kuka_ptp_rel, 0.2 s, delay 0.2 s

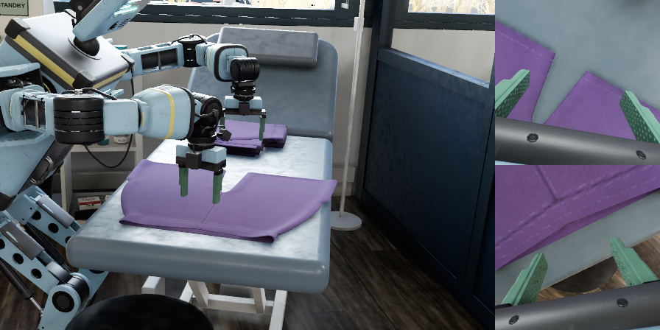R joints 136 46 -101 104 96 -86 -16, 526 -230 814, 0 -1 -100, 96 -29 0, 77. L joints 137 46 -100 99 98 -88 -24, 547 252 829, 0 1 -100, 97 25 0, 110. Torso joints 266. Base. Camera 828 -1588 1358, -13 94 -32, 99 15 4

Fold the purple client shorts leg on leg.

R: PTP_REL {A1 -1.08, A2 -0.68, A3 -0.13, A4 -0.08, A5 -0.93, A6 0.71, A7 -3.43}
R: GRIP(71.1)
L: PTP_REL {A1 -1.50, A2 -1.16, A3 -0.14, A4 0.22, A5 -1.23, A6 1.14, A7 -3.35}
